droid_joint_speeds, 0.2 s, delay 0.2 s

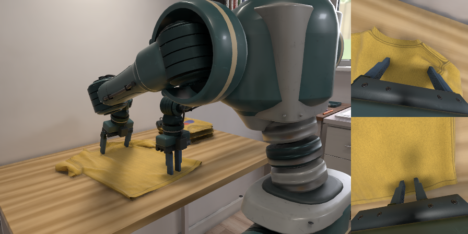R joints 70 11 -99 103 -112 82 90, 330 30 815, 0 1 -100, 8 -100 -1, 24. L joints 70 5 -84 44 58 -65 49, 650 67 817, 34 3 -94, 6 -100 -1, 100. Torso joints 404. Base. Camera -305 561 1186, 74 -63 -23, -65 -76 -2

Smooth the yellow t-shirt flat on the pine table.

[0.00, 0.00, 0.00, 0.00, 0.00, 0.00, 0.00, 0.78, 0.00, 0.03, 0.00, 0.04, -0.04, 0.04, 0.06, 0.09, 0.000, 0.000, 0.000, 0.00]
